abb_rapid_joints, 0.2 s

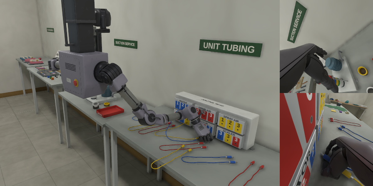R joints 24 23 60 -16 -76 116, 538 -596 -2, 39 -8 -92, -38 -92 -8, 12, tips 15 27 108, 23 65 109, 5 43 75, -11 40 66, -27 37 59. L joints -2 81 132 36 -77 47, 469 483 299, 9 34 -94, -98 -12 -14, 96, tips 15 12 123, 26 -105 124, 5 -106 125, -16 -106 122, -40 -102 103. Torso joints 460. Base. Camera -691 -1159 730, 68 66 -31, 70 -71 1
T_ROB_R: MoveAbsJ [24.3,23.3,60.2,-16.4,-75.6,116.0], vmax, fine, tool0;
T_ROB_R: g_MoveTo 12.1;
T_ROB_R: Set_thumb [15.3,27.3,108.4];
T_ROB_R: Set_index [22.6,65.4,109.4];
T_ROB_R: Set_middle [5.0,43.3,74.7];
T_ROB_R: Set_ring [-11.3,39.9,65.9];
T_ROB_R: Set_little [-27.0,37.5,59.4];
T_ROB_L: MoveAbsJ [-2.0,80.8,131.5,36.4,-77.2,46.5], vmax, fine, tool0;
T_ROB_L: g_MoveTo 96.0;
T_ROB_L: Set_thumb [15.0,12.0,123.1];
T_ROB_L: Set_index [25.9,-105.4,124.4];
T_ROB_L: Set_middle [5.0,-106.2,125.3];
T_ROB_L: Set_ring [-16.1,-106.3,121.7];
T_ROB_L: Set_little [-39.7,-102.0,103.2];
Set_torso [460.3];
Set_base [0.0,0.0,0.0];

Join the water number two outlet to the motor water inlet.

T_ROB_R: MoveAbsJ [24.2,23.2,60.2,-16.5,-75.4,116.2], vmax, fine, tool0;
T_ROB_R: g_MoveTo 12.2;
T_ROB_R: Set_thumb [15.3,27.4,107.7];
T_ROB_R: Set_index [22.4,65.2,109.4];
T_ROB_R: Set_middle [5.0,43.4,74.0];
T_ROB_R: Set_ring [-11.5,39.8,65.6];
T_ROB_R: Set_little [-27.1,37.5,59.3];
T_ROB_L: MoveAbsJ [-1.7,80.4,131.5,36.3,-77.6,46.1], vmax, fine, tool0;
Set_base [0.0,0.2,0.0];
